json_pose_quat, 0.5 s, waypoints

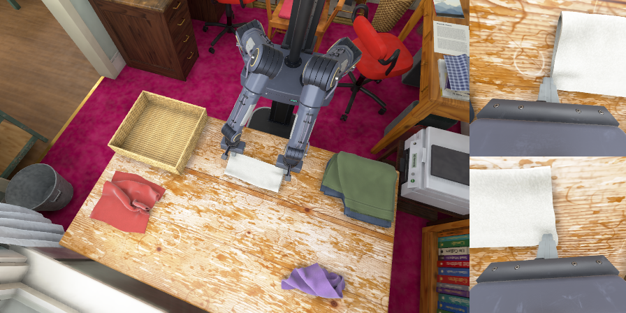R 484 -149 778, 0 0 -100, 1 -100 0, 0. L 494 121 777, 0 0 -100, 0 -100 0, 0. Base. Camera 935 56 1837, -38 -17 -91, -33 94 -4
{"right": {"position": [0.484, -0.149, 0.778], "rotation": [0.000, -1.000, -0.003, 0.002], "gripper": 0.000}, "left": {"position": [0.494, 0.121, 0.777], "rotation": [0.001, 1.000, 0.000, 0.002], "gripper": 0.000}, "base": [0.000, 0.000, 0.000]}

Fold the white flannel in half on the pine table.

{"right": {"position": [0.484, -0.150, 0.819], "rotation": [-0.005, -1.000, -0.002, 0.003], "gripper": 0.011}, "left": {"position": [0.493, 0.123, 0.823], "rotation": [-0.001, 1.000, 0.000, 0.001], "gripper": 0.015}}
